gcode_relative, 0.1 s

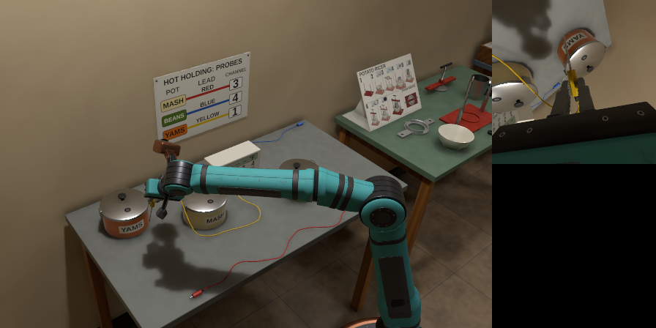R 692 557 223, 65 10 -76, 27 90 35, 14. Base. Camera -412 1015 1234, 65 -48 -59, -56 -82 4

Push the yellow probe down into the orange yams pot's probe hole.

G91 G1 X14.7 Y5.1 Z0.1 A-2.6 B-3.8 C3.5 S0.0
